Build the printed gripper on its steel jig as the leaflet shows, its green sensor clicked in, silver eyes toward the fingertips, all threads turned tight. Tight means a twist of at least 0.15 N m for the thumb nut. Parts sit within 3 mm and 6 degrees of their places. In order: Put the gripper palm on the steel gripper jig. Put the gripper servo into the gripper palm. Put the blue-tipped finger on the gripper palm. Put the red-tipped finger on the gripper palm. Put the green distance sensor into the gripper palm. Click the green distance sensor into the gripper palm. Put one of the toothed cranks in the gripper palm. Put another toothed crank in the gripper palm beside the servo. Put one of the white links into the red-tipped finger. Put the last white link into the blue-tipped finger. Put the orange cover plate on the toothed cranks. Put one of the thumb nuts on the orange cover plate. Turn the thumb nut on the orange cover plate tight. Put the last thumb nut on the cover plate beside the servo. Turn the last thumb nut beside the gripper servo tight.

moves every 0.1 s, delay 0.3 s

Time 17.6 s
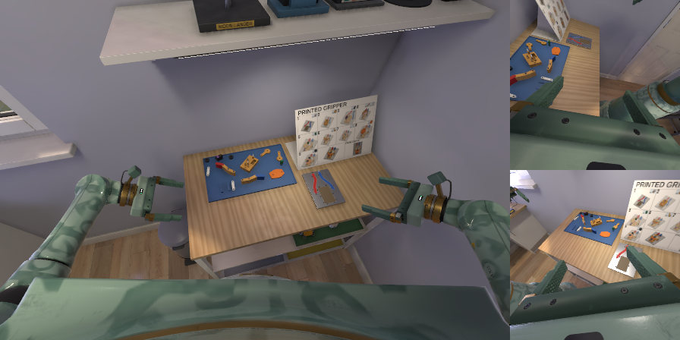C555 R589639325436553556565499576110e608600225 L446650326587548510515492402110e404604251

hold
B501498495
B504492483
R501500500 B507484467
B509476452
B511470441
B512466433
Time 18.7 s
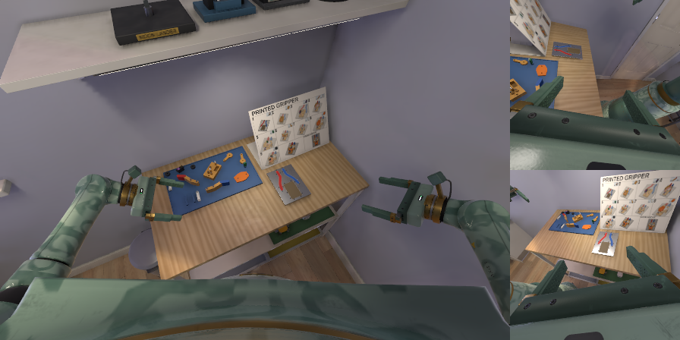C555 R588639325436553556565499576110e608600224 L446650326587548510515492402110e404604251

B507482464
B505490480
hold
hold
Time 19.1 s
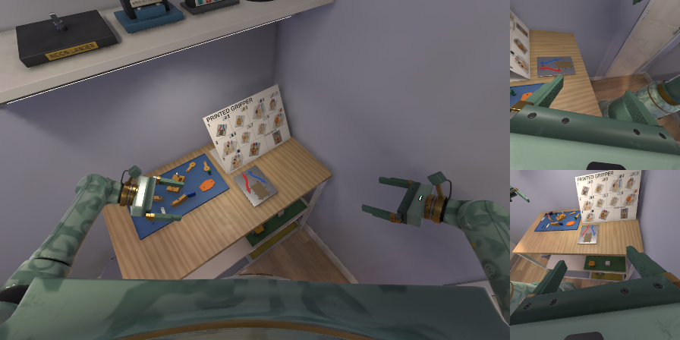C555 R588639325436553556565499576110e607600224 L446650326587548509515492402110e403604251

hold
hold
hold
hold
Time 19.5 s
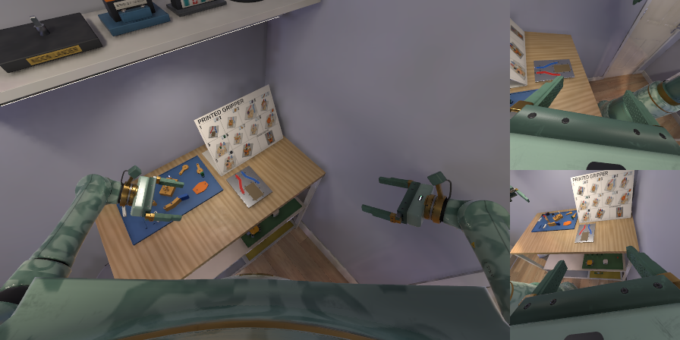C555 R589639325436553556565499576110e609600224 L446650326587548510515492402110e404604251

hold
hold
hold
R501501500
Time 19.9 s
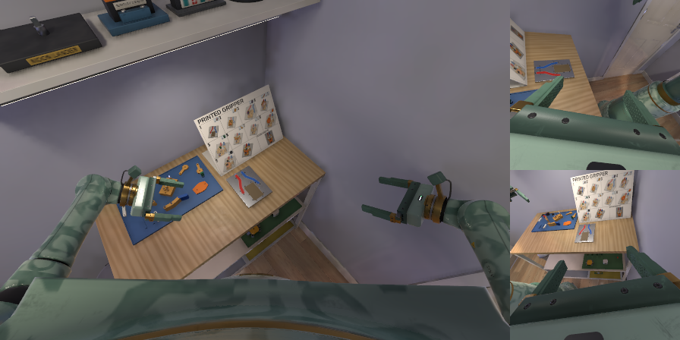C555 R588639325436553556565499576110e608600225 L446650326587548510515492402110e404604251

R500502500e504499500
R499504500e507500499 L500499500
R500505499e507501499
R500505499e505502500
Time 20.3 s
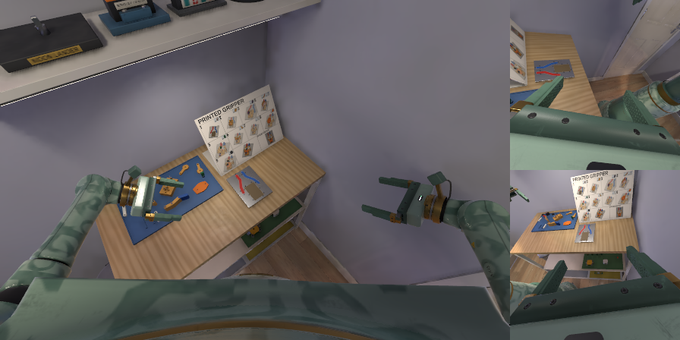C555 R589639326436553556565499576110e608600225 L446650326587548510515492402110e404604251

R500506500e505503500 Le497505498
R500508500e504505500 Le496507498
R500510500e504507500 Le496508498
R500510500e504507500 Le495509498
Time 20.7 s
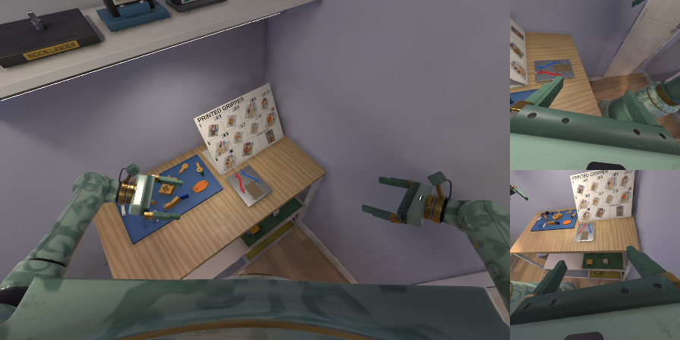C555 R589639325436553556565499576110e611597224 L446647326587548510515492402110e403603250

R500512500e505508500 Le495509498
R500513499e504510500 L500499500e494510498
R500514499e504511500 Le494511498
R500515500e504512500 Le493512498
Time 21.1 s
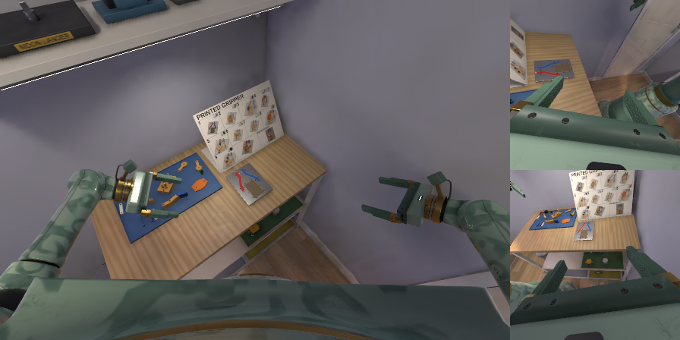C555 R589639325436553556565499576110e613596224 L446642325587548510515492402110e400602249

R500516500e504513501 Le493512499
R500516500e504514500 Le493512499
R500517500e504515500 Le492513499
R500519500e504516500 Le492514499
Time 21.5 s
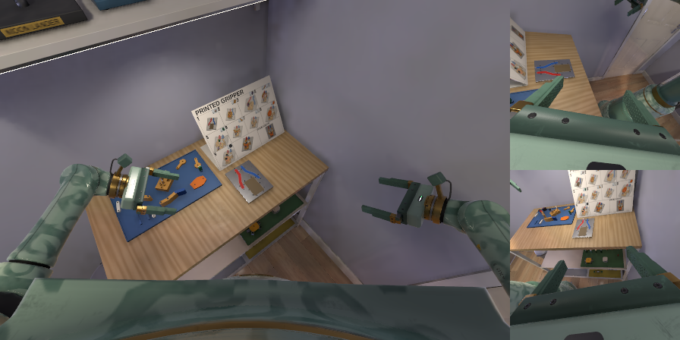C555 R589639325436553556565499576110e614594224 L446636325587548510515492402110e398600248

R500519500e504516500 Le492514500
R500520500e503517500 L500499500e491514500
R499520500e503518500 Le491514500
R500521500e503518500 L500499500e491514501
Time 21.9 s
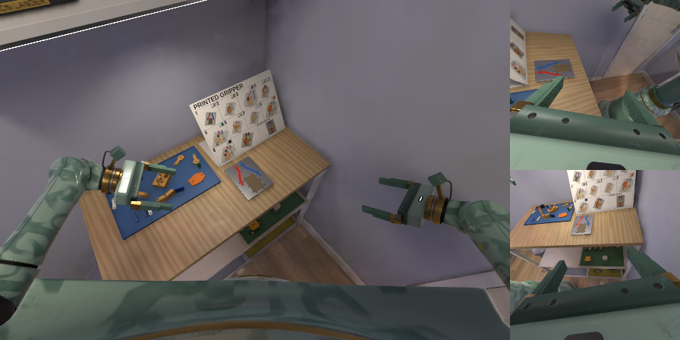C555 R589639325436553556565499576110e616592224 L446628325587548510515492402110e395598247

R500522500e503518501 Le491514501
R500523499e503518501 Le491514502
R500523499e502519501 Le492514502
R500522500e502519501 Le492513502
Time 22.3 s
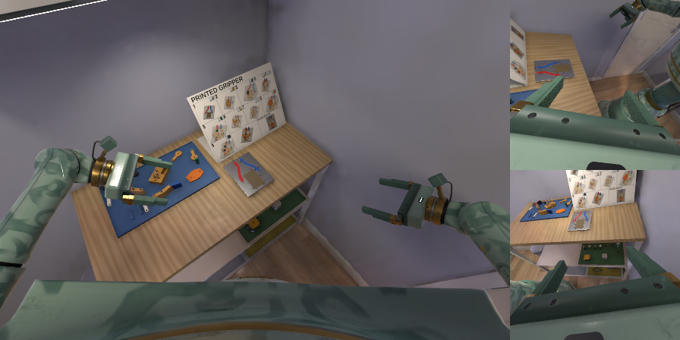C555 R589639324436553556565499576110e618592223 L446618324587549510515492402110e390595247

R500523500e502519502 Le491512503
R500524500e502520502 Le491512503
R500523500e502520501 Le492513503
R500522500e502519501 Le492513503
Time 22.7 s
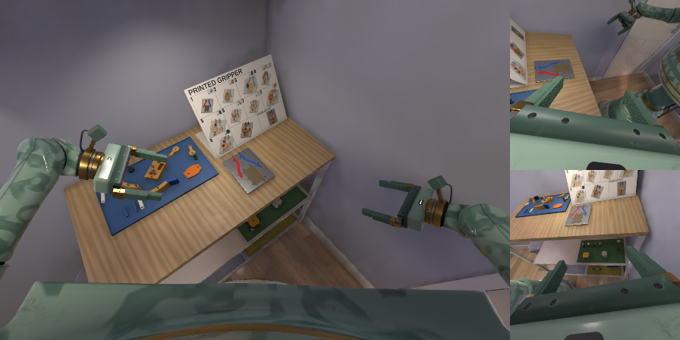C555 R588640323436553556565499576110e619591223 L446609323587549510515492402110e387592247

R500521499e503518501 Le492512504
R500521499e503518501 Le492512504
R500520500e502518501 Le492512504
R500520500e502519501 Le492511504
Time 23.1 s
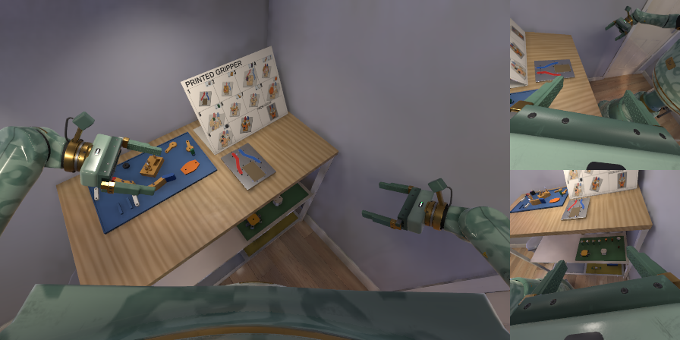C555 R588641322436553556565499576110e619589222 L446601322587548510515492402110e384588247

R500521500e502519501 Le492511505
R500522500e502519501 Le493511505
R500520500e503517501 Le493511505
R500521499e503518501 Le493511505
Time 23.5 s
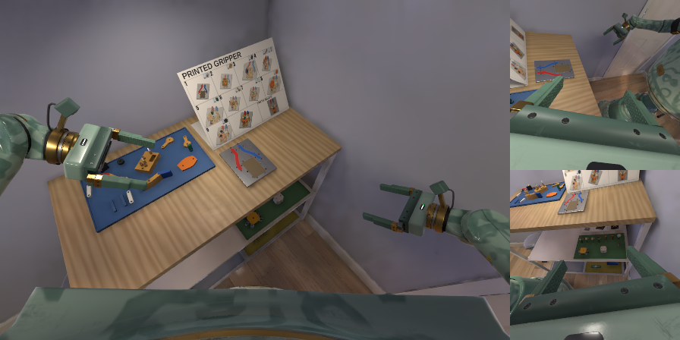C555 R588640320436553556565499576110e620587220 L446592320587549510515492402110e381583247

R500522499e502519501 Le493511506
R500521500e502519501 Le493510506
R500521500e502518502 L501499500e493510506
R500521500e502518502 Le494510506
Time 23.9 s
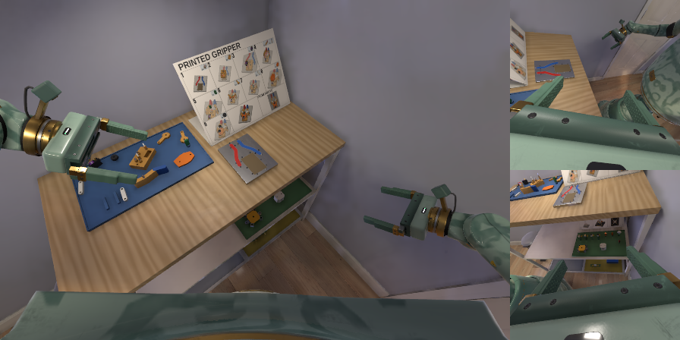C555 R588641317436553556565499576110e621586218 L446583318587549510515492402110e377579247

R500521500e502518502 Le494509505
R500520500e502517502 Le494509505
R500519500e502516501 Le494509505
R500518499e503516501 Le494508505
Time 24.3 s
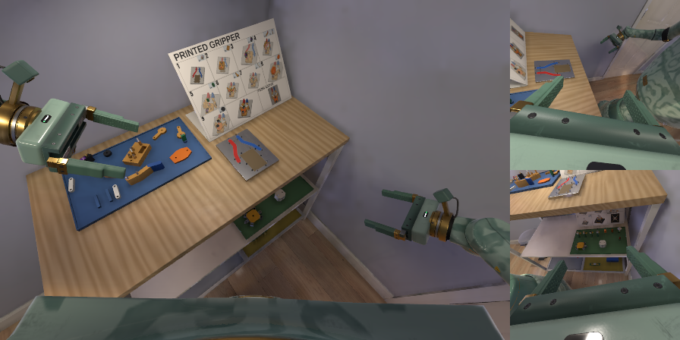C555 R588641315436553556565499576110e622585216 L446573315587548510515492402110e374574247

R500517499e503515501 L500500500e494509506
R500516500e503515501 Le495510506
R500515500e503515501 Le495509506
R499515500e503513502 Le496508505
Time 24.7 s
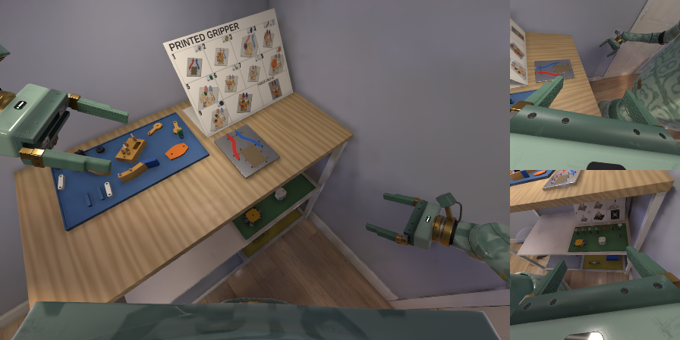C555 R588640312436553556565499576110e623583214 L446565312587549510515492402110e372568246

R500514500e502511502 Le496506504
R500512500e501510502 L500500500e497505503
R500511500e501510501 Le497505503
R500510500e501509501 Le498505503
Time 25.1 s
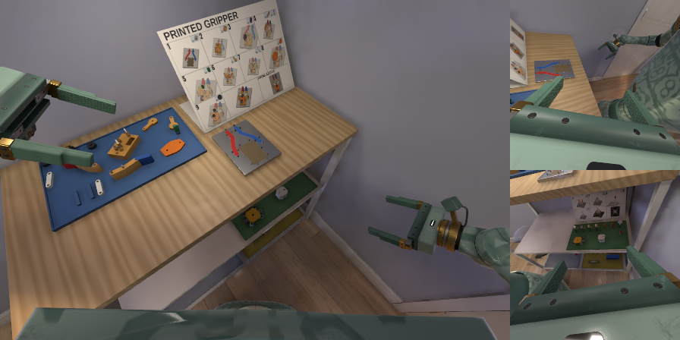C555 R588639309436553556565499576110e624581211 L446557309587549509515492402110e370564246

R500510499e501507501 Le498504502
R500508499e501506501 Le498503502
R500507499e501505501
R500505500e501504502 L500501500
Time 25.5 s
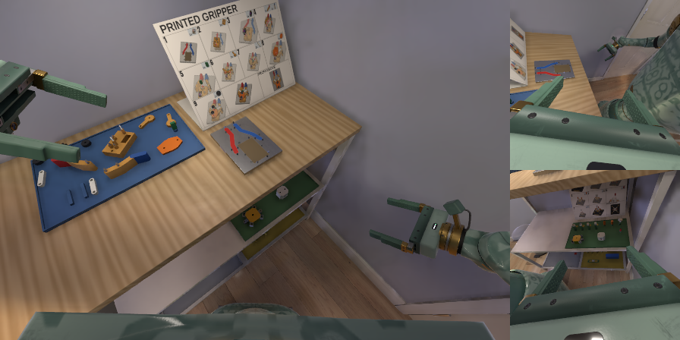C555 R588638307436553556566499576110e624580209 L446552307587548509515492401110e368560246

R500504500e501503502
R500503500e501502502
R500502500e501501501
Re501500501
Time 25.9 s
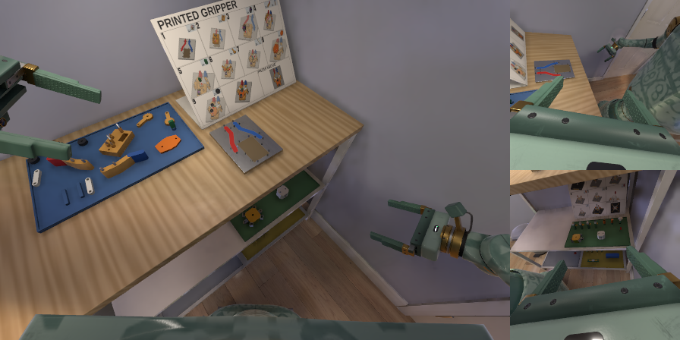C555 R588638306436553556565499576110e625579209 L446550306587548509515492401110e368559245

hold
hold
R500501499 L500501500e497495496
R500507499e503502503 L500507500e493485490
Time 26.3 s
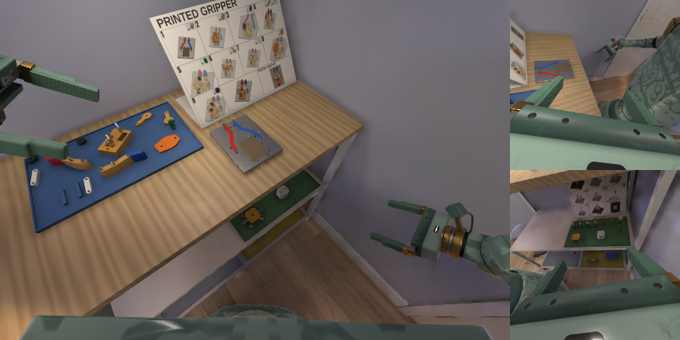C555 R588638305436553556565499576110e625578209 L446549305587548509515492401110e367558245

R499516500e505507506 L500516501e492489490
R500524500499500500500e504513506 L500524502e495505494
R500527500e502517506 L501527501e498518498
R500524500e501517504 L500524500e500523500
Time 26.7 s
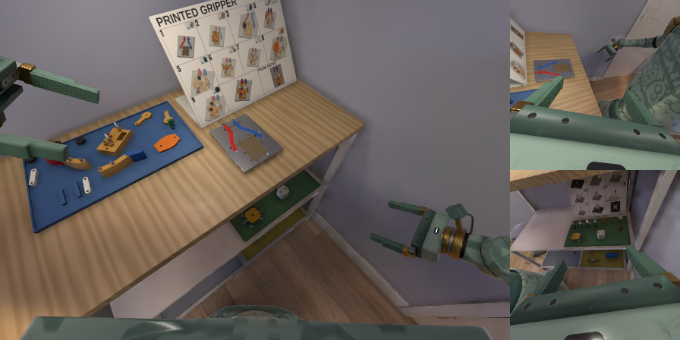C555 R588638304436553556565499576110e626577208 L445550305587549509515492401110e366554243

R500520499e501516503 L500519498e500524501
R500513500501500500500e503512502 L500513498e500522502
Re504505501 L500505498
R500500500
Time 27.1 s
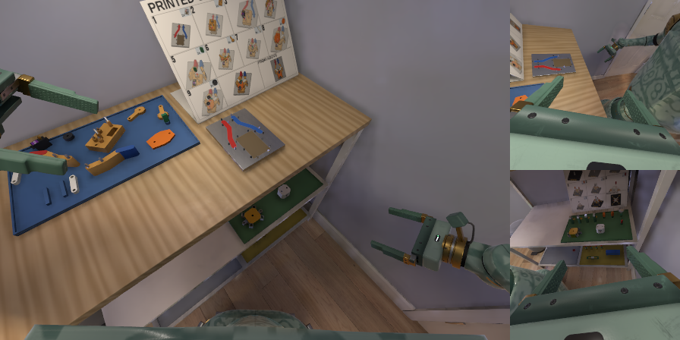C555 R588640300436553556565500576110e627574206 L445551301587548510515492402110e365550237

hold
hold
hold
hold
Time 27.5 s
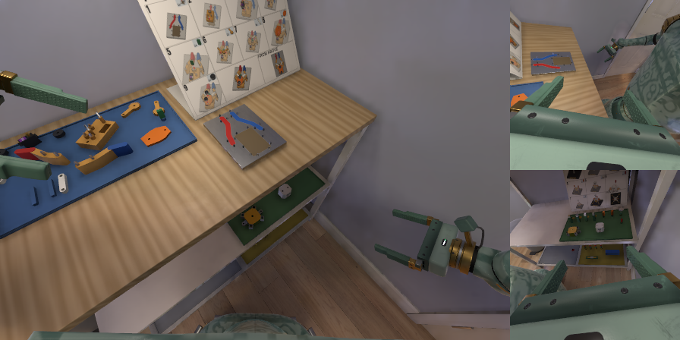C555 R588637298436553556565499576110e628572204 L445548298587548510515492402110e365551235

L500500500501500500500
L500501501503502500500
L499502502506504501500
L498502503509505501500
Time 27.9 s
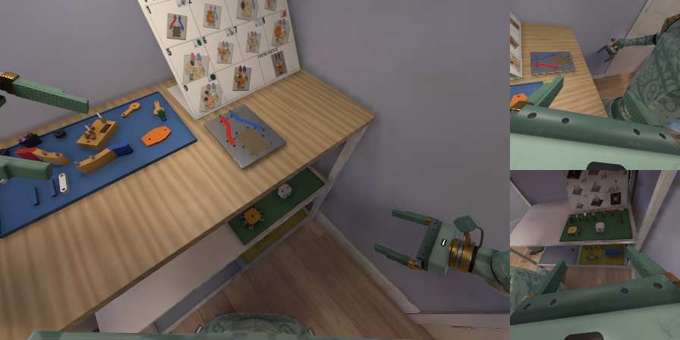C555 R588637298436553556565499576110e628572204 L445548298587548510515492401110e365551235

L497502504512507501500e502505505
L497503505515509502500e502506506
L497505507517511503500e502505509
L497506508520512503500e502506508
